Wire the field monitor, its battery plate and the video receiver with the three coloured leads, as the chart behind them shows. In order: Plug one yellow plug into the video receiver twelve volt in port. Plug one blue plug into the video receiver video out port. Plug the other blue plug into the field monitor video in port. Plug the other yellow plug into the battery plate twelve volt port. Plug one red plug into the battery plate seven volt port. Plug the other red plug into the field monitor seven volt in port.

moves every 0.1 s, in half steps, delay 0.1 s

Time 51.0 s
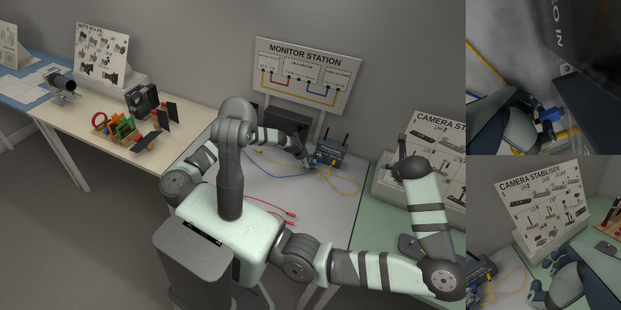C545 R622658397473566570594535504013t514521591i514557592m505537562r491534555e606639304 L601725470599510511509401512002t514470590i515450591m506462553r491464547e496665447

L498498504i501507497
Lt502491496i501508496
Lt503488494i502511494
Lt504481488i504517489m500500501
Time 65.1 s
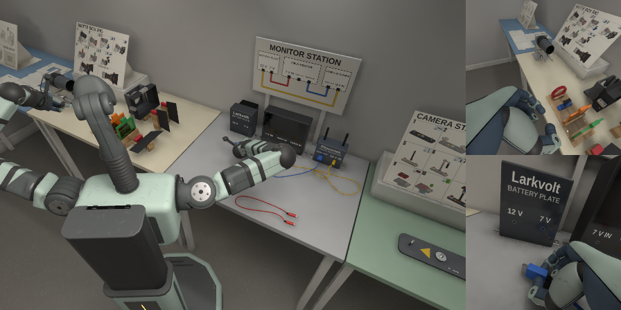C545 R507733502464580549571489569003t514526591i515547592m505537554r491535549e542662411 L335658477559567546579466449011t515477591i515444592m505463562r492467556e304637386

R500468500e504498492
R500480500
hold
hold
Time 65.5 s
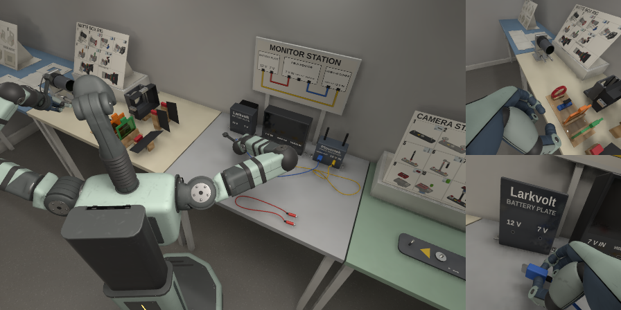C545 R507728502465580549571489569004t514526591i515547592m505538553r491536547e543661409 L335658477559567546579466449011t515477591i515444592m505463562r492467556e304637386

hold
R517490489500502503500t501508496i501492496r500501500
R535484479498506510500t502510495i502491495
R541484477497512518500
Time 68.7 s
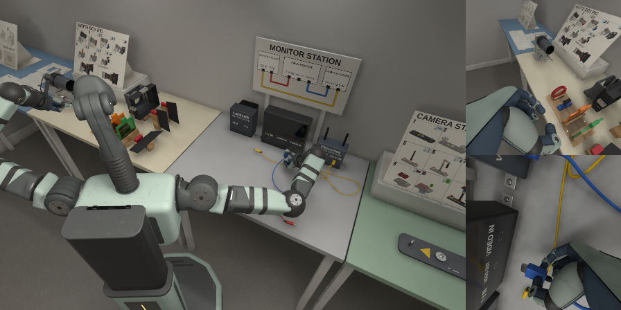C545 R562721474452512587506599490003t515526591i517546592m505538553r491537547e548685381 L335658477559567546579466449011t515477591i515444592m505463562r492467556e304637386

R531518531497512518500
R527510535499508508500
R519502529
R509500514500500500500
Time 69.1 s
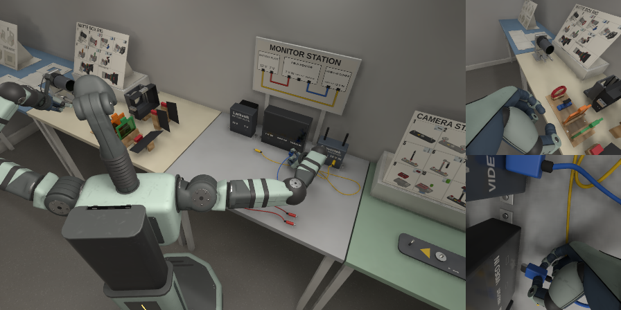C545 R568724482456509589496599489003t515527591i517546592m505538553r491537547e549676389 L335658477559567546579466449011t515477591i515444592m505463562r492467556e304637386

hold
R499498498
hold
hold
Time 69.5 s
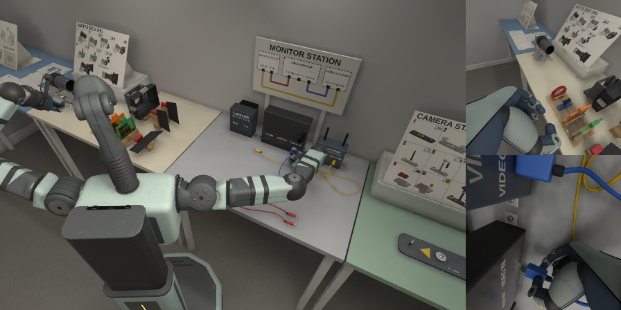C545 R568724482456509589497599488003t515527591i517546592m505538553r491537547e549675390 L335658477559567546579466449011t515477591i515444592m505463562r492467556e304637386

hold
hold
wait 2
R497498497
hold
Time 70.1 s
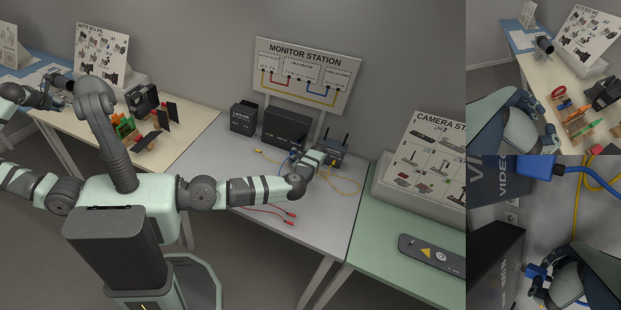C545 R568724482456509589497599488003t515527591i517546592m505538553r491537547e549675390 L335658477559567546579466449011t515477591i515444592m505463562r492467556e304637386

hold
R505498506501498502500
R509498514500494503500
R506498513
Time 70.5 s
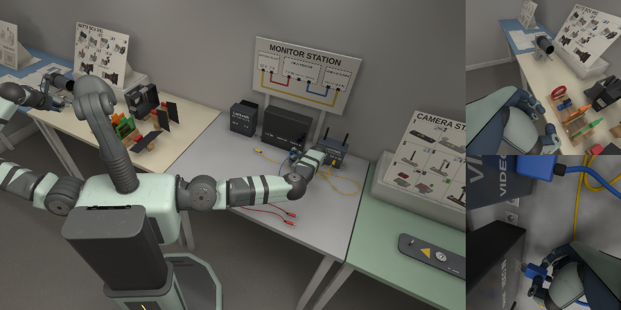C545 R569724483455508589496599489003t515527591i517546592m505538553r491537547e548672393 L335658476559567546579466449011t515477591i515444592m505463562r492467556e304637386

R502498509
R502496506
R503496503
R504496505
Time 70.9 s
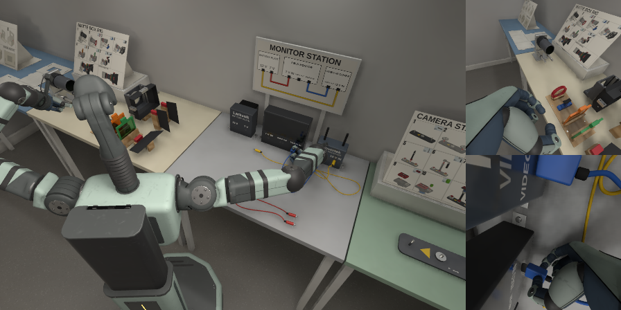C545 R570724485453508588495599488003t515527591i517547592m505538553r491537547e548670395 L335658477559567546579466449011t515477591i515444592m505463562r492467556e304637386

R505496506
hold
hold
hold
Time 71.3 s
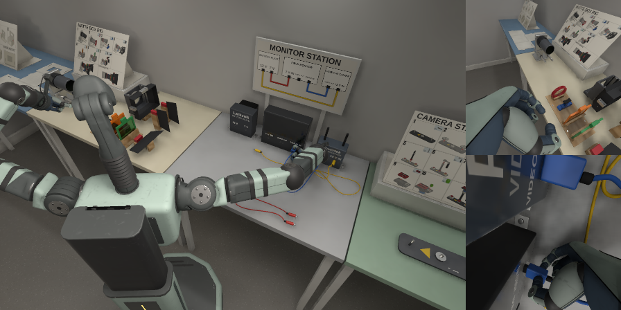C545 R571724486453509588495599488003t515527591i517547592m505538553r491537547e547670397 L335658476559567546579466449011t515477591i515444592m505463562r492467556e304637386

R500498503t503517491i502485490m500500501
Rt504524485i504479483
Rt505524484
R501496504
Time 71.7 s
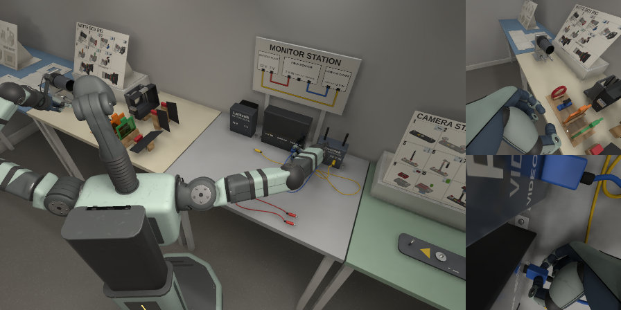C545 R571724486454509588495599488003t514527590i516547592m505538553r491537547e547670397 L335658476559567546579466449011t515477591i515444592m505463562r492467556e304637386

R502496506m500500499
R502496509
R505496512
R506494513
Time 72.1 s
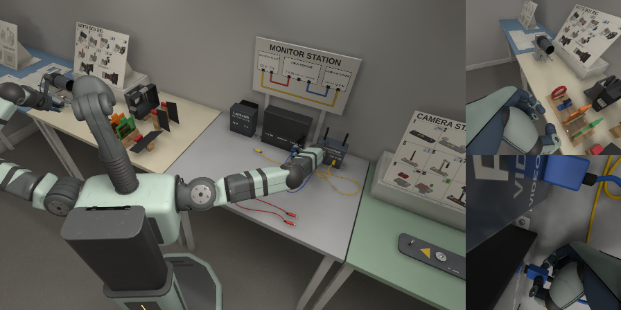C545 R571724487453509588495599488002t514528591i516547592m505538553r491537547e547669398 L335658476559567546579466449011t515477591i515444592m505463562r492467556e304637386

R507494515
R507494515
R506492513
R507490515t505523484i506477481
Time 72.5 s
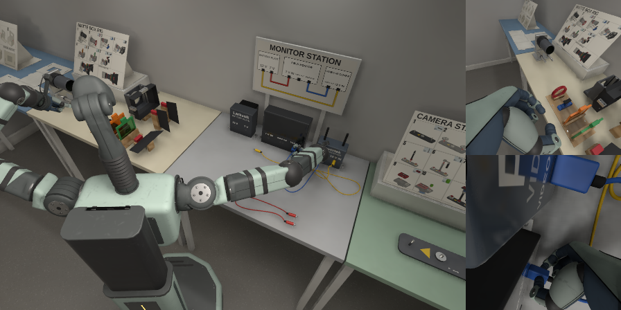C545 R572725488453509588495599487002t513528590i515548592m505538552r491537547e547669400 L335658476559567546579466449011t515477591i515444592m505463562r492467556e304637386

R507492515
R507492515
hold
hold
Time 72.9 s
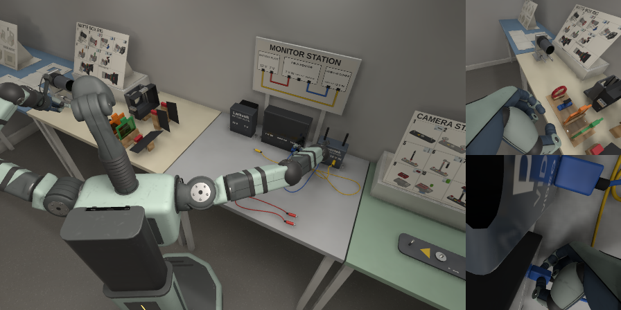C545 R572724489453509588495599487002t510529590i515548593m505538552r491537547e546669401 L335658476559567546579466449011t515477591i515444592m505463562r492467556e304637386

R502492509t506517490i504481486
R500490503t502506497i501492496
R497490500t500499500i499500500
R496490495i500501500
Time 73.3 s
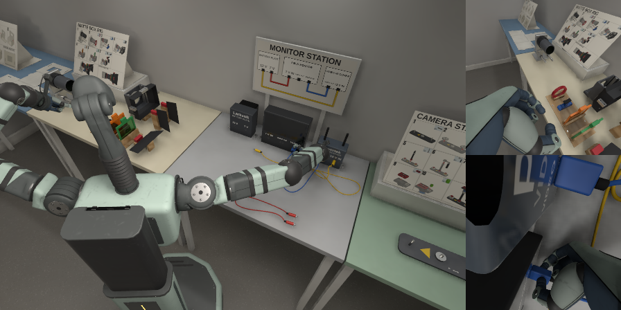C545 R572724489454509588495599487002t510529590i515549593m505538552r491537547e547669400 L335658477559567546579466449011t515477591i515444592m505463562r492467556e304637386

R502488483t500498500
R508488472t500498500i500500499
R517484458t500496500i500501499
R523476450502498499500t501494500i500505497m500499503r500499502
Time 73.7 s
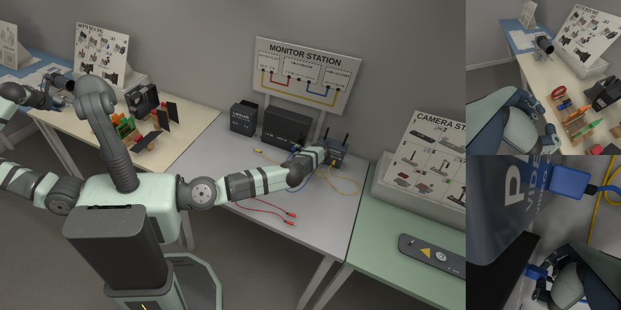C545 R574723485454509588496599488006t510527589i514553594m505538552r491537547e548669397 L335658477559567546579466449011t515477591i515444592m505463562r492467556e304637386

R518458456504492492500t503495501m500499506r500498505
R510446468506484482500t504499501i500501499m500498506r500498506
R499446486508480475500t503498501i500501500m500500506r500499505
R490458498508478472500t502499500m500500504
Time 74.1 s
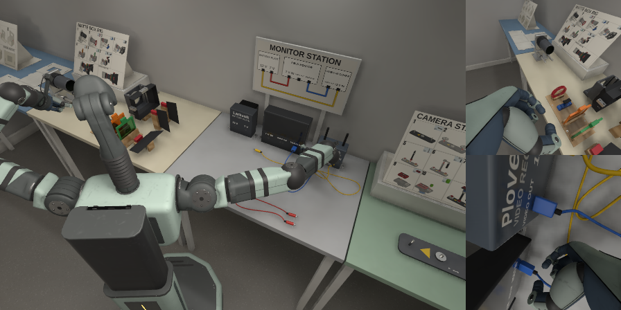C545 R578714476448510585506600492011t513523590i514556592m505536559r491534553e547665396 L335658476559567546579466449011t515477591i515444592m505463562r492467556e304637386

R481472505510476471500r500500502
R474482509511476473500
R470488507511476473500m500500501e505512491
R470494507511478473500e504522489
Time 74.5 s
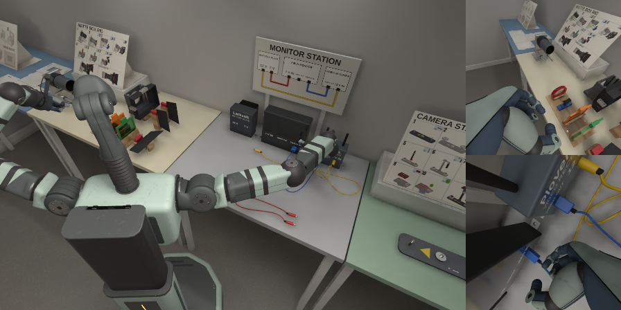C545 R573708478437516576527596502013t514522590i514557592m505536562r491534555e548665394 L335658477559567546579466449011t515477591i515444592m505463562r492467556e304637386

R468500508510478471500e504526489
R468500508510476471500
R468502506511476473500
R468502508511478473500
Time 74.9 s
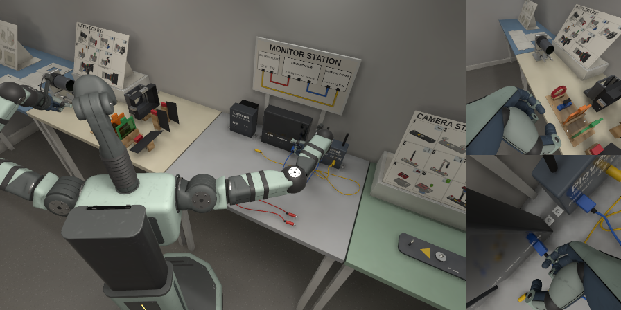C545 R566709480429526565546587516013t514522590i514557592m505536562r491534555e548671391 L335658477559567546579466449011t515477591i515444592m505463562r492467556e304637386

R468502508511478473500
R468502508511478473500
R468504508511478473500
R468504508510478471500
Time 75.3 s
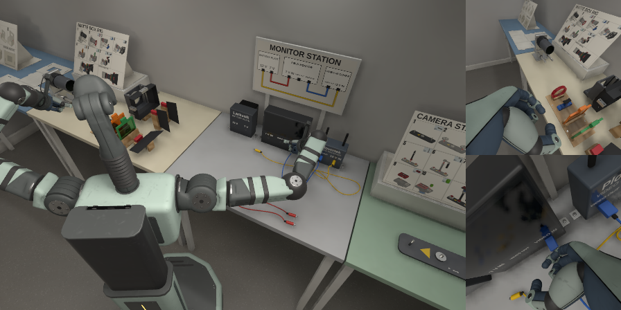C545 R559710482425537556560574531013t514522590i514557592m505536562r491534555e549676389 L335658477559567546579466449011t515477591i515444592m505463562r492467556e304637386

R468502508510478471500
R467504507511476473500
R468504508511476473500e501504492
R468504508511478473500
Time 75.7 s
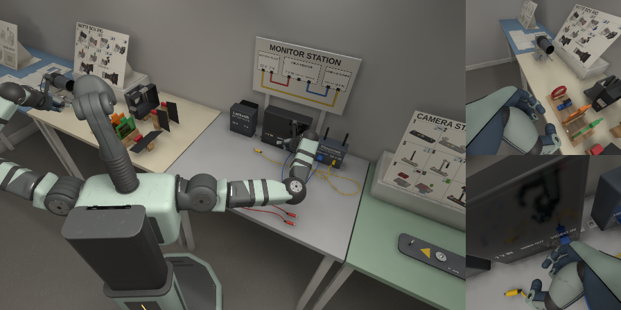C545 R552712484426549546567556548013t514522590i514557592m505536562r491534555e549678387 L335658477559567546579466449011t515477591i515444592m505463562r492467556e304637386

R467504507511478473500
R467502507511478473500
R467504507511478473500
R467506507511478473500
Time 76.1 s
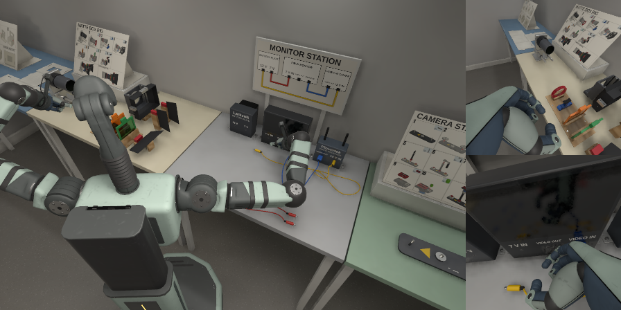C545 R545714486431562538568537563013t514522590i514557592m505536562r491534555e549680385 L335658477559567546579466449011t515477591i515444592m505463562r492467556e304637386

R468506508510478471500
R468508508510478471500
R468512506511476473500
R471518506510476474500
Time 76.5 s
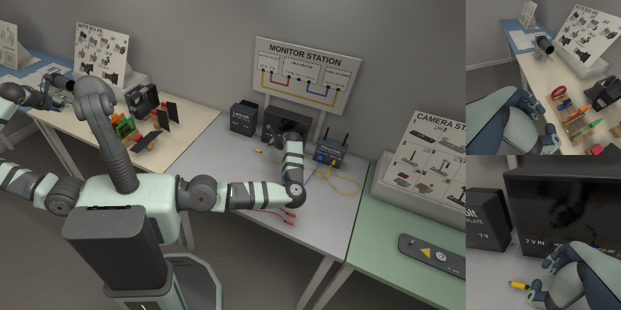C545 R539716488440574532562517577013t514522590i514557592m505536562r491534555e549681385 L335658477559567546579466449011t515477591i515444592m505463562r492467556e304637386

R477528504510480474500
R481540503509482477500
R487544503507488486500
R488536505
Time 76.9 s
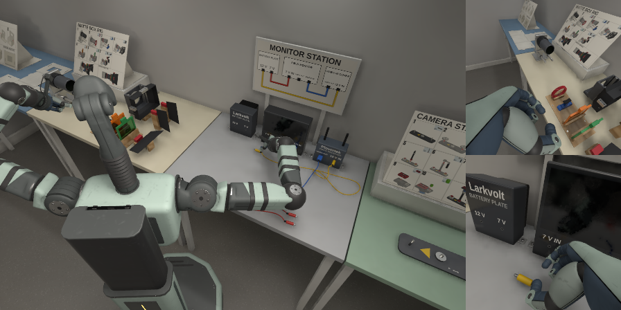C545 R534724489450582529551501586013t514522590i514557592m505536562r491534555e549681385 L335658477559567546579466449011t515477591i515444592m505463562r492467556e304637386

R493520501
R496506498500500500500
hold
hold
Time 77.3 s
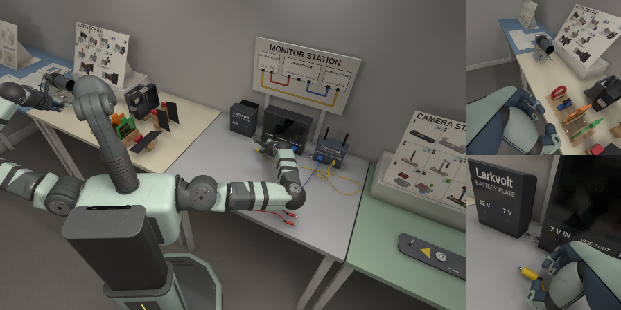C545 R533728490450582529551500586013t514522590i514557592m505536562r491534555e549681385 L335658477559567546579466449011t515477591i515444592m505463562r492467556e304637386

R496510508502502499500
R494522518502504499500
R494524515
R498522507
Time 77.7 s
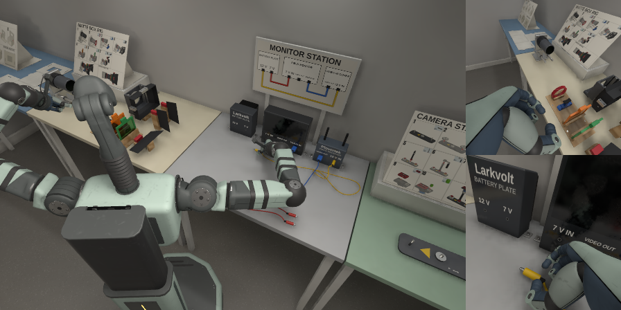C545 R532731492451582530552500585013t514522590i514557592m505536562r491534555e549677388 L335658477559567546579466449011t515477591i515444592m505463562r492467556e304637386

R498520501
R499514498
hold
R500500497
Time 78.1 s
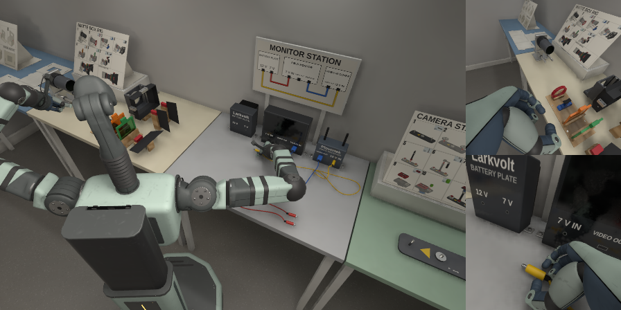C545 R532735493451582530552500585013t514522590i514557592m505536562r491534555e549676390 L335658477559567546579466449011t515477591i515444592m505463562r492467556e304637386

Rt500501501i500498500
Rt500505501i500495500
Rt500505500i500495500
Ri501495500
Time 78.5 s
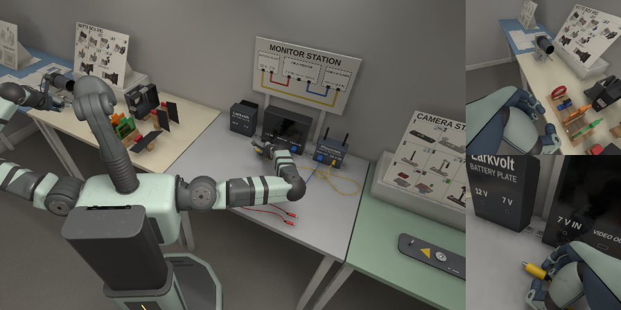C545 R532735493451582530552500585008t514524591i515554592m505536562r491534555e549676390 L335658477559567546579466449011t515477591i515444592m505463562r492467556e304637386

Ri501494500
Rt500501500i501494500
Rt500502500i500496500
Rt500500499i500498498
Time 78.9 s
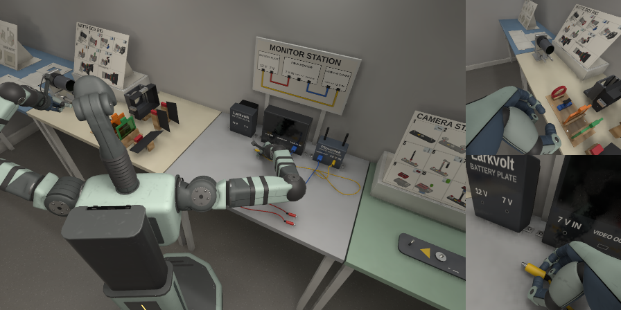C545 R532735493451582530552500585004t514526591i515548593m505536562r491534555e549676390 L335658477559567546579466449011t515477591i515444592m505463562r492467556e304637386

Rt501503497i501496496m500500498r500500498
Rt501507496i502493495m500500497
Ri501494497r500500498
R499494498t501508497i501493497m500500497r500500498
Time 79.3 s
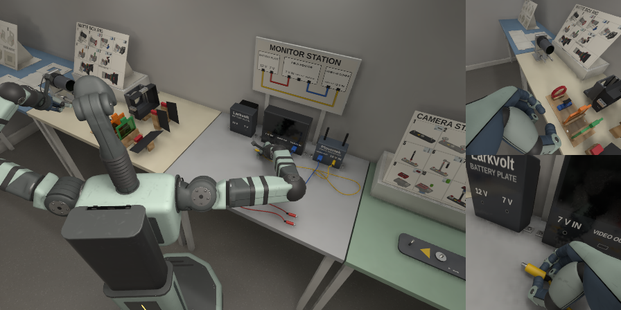C545 R532735493451582530552500585002t515527589i516547591m506537560r491534553e549676390 L335658477559567546579466449011t515477591i515444592m505463562r492467556e304637386

R499490498r500500498
R500484497m500500497r500500498
R500476497i501493497r500500498
R499470498
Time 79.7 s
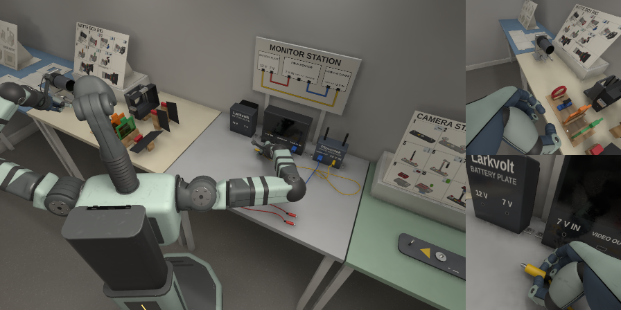C545 R532733493451582530552500585002t515527590i516547591m506537557r491534551e549677389 L335658477559567546579466449011t515477591i515444592m505463562r492467556e304637386

R499470498m500500498r500501498
R499480498
hold
Rm500501498r500501498
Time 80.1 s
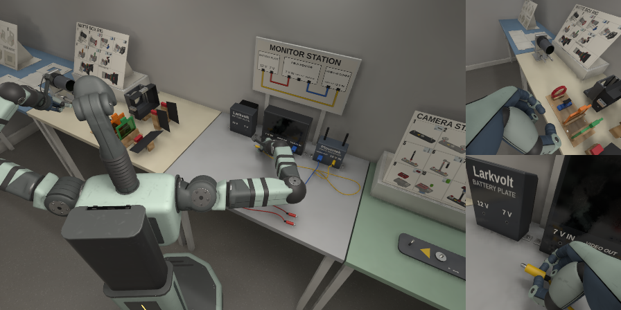C545 R532728493451582530552500585002t515527590i515547592m506537555r491535549e549677388 L335658477559567546579466449011t515477591i515444592m505463562r492467556e304637386

hold
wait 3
R500500497
hold
hold
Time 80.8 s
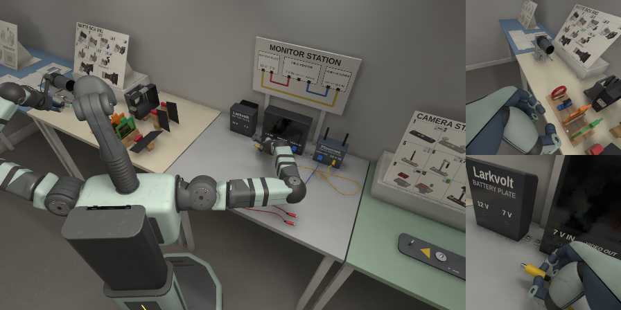C545 R532729493451582530552500585002t515527590i515547592m506538553r491536547e549677388 L335658477559567546579466449011t515477591i515444592m505463562r492467556e304637386

hold
R484488506500506503500
R469480510497512505500
R465478511496520508500
R468480511495526512500
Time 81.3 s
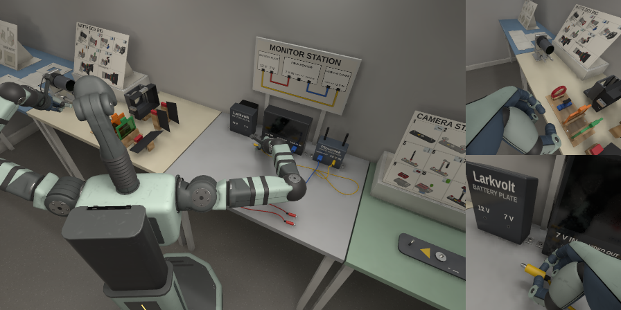C545 R528726495451581532557503582002t515527590i515547592m506538553r491536547e548673391 L335658477559567546579466449011t515477591i515444592m505463562r492467556e304637386

R469482510493530514500
R469484510493532514500
R469486510494532515500
R469486510493532516500
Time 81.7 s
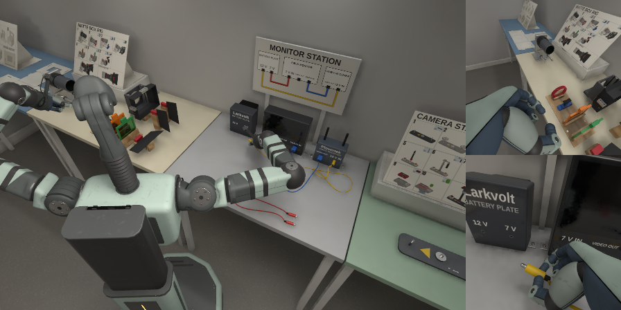C545 R521723498450577539574513566002t515527590i515547592m506538553r491536547e546664399 L335658477559567546579466449011t515477591i515444592m505463562r492467556e304637386

R469486510493532516500
R469488510493532514500
R469490510493532514500
R468490508493532516500
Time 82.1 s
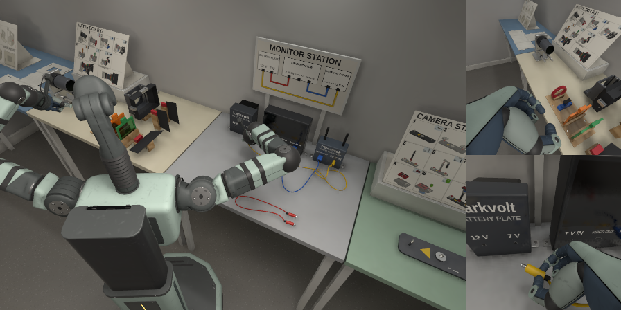C545 R514720501452574547585526546002t515527590i515547592m506538553r491536547e541654409 L335658477559567546579466449011t515477591i515444592m505463562r492467556e304637386

R468490508493534516500
R468492511493534516500
R466496512493532516500
R468500511493532514500
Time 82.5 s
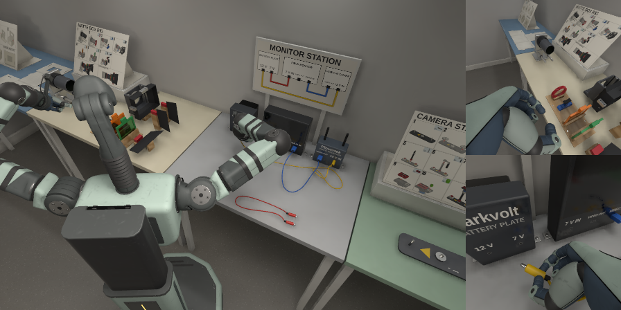C545 R507719504456571555589539522002t515527590i515547592m506538553r491536547e533648420 L335658477559567546579466449011t515477591i515444592m505463562r492467556e304637386

R469502510493532514500
R468504511493532516500
R469506510493532516500
R469508510494532515500
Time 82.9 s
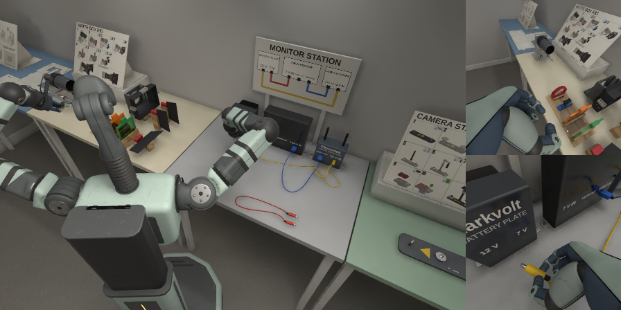C545 R500720507462570561587550498002t514527590i515547592m506538553r491536547e524645429 L335658477559567546579466449011t515477591i515444592m505463562r492467556e304637386

R471510511494532515500
R472510513492532515500
R473512515492532515500
R477514519494530515500
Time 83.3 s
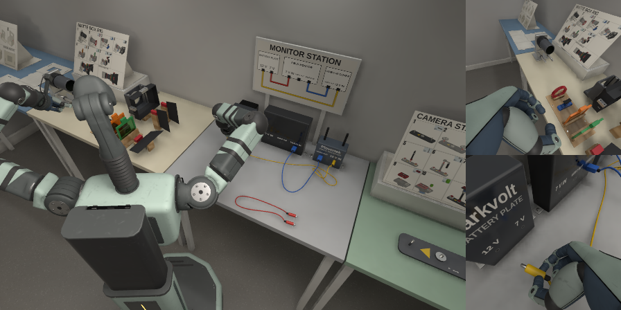C545 R494722510469569565577559474002t514527590i515547592m506538553r491536547e515646437 L335658477559567546579466449011t515477591i515444592m505463562r492467556e304637386

R493516529495526512500
R511518538495522509500
R518512537498512507500
R519504529
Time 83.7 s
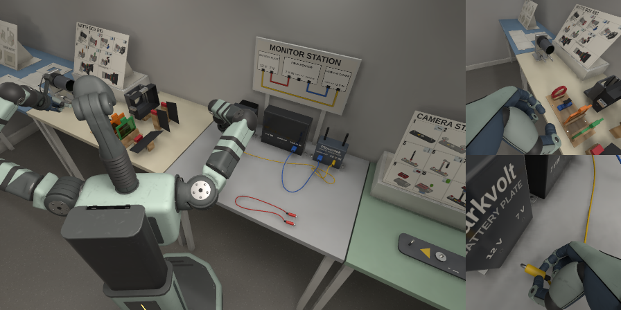C545 R493726517476570568565564458002t514527590i515547592m506538553r491536547e509649443 L335658477559567546579466449011t515477591i515444592m505463562r492467556e304637386

R513498515
hold
hold
hold
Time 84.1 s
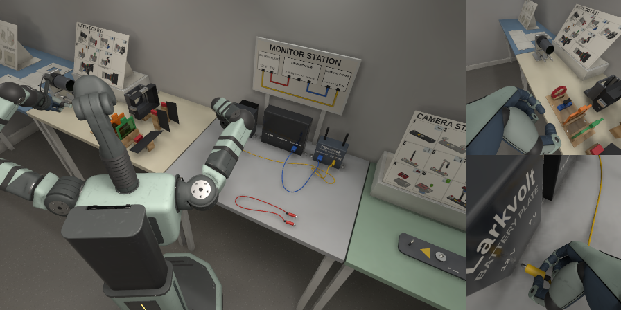C545 R495726521475569568564564458002t514527590i515547592m506538553r491536547e508650444 L335658477559567546579466449011t515477591i515444592m505463562r492467556e304637386

hold
hold
hold
R503500497
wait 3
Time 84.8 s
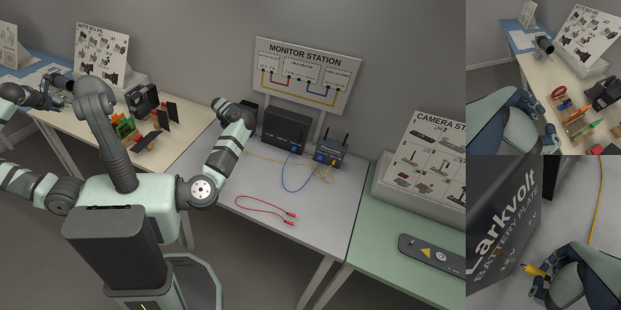C545 R496727521475569568564564458002t514527590i515547592m506538553r491536547e508650444 L335658477559567546579466449011t515477591i515444592m505463562r492467556e304637386

R503496503502504499500
R505494509
R506496511
R506498508500502500500
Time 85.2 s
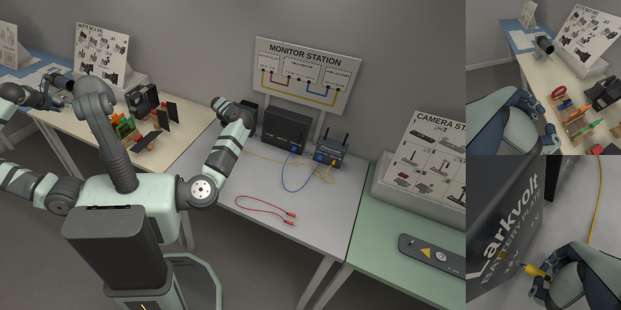C545 R497726523477569569564564457002t514527590i515547592m506538553r491536547e506650444 L335658477559567546579466449011t515477591i515444592m505463562r492467556e304637386

R507498505
R507498505
R505500506
R505498506
